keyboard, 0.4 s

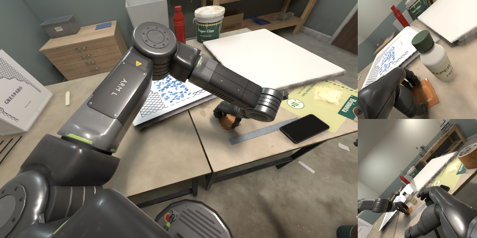R 423 334 110, -93 11 36, 36 0 93, 88, tips 15 -5 125, 21 99 126, 4 98 126, -13 99 121, -28 98 105. L 165 460 341, -1 100 2, 38 2 -92, 54, tips 15 -9 124, 21 -76 126, 4 -79 125, -12 -71 122, -28 -74 109. Camera 1236, -8 79 61, 99 10 0

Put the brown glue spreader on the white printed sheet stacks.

R> x1 L> r33 x15
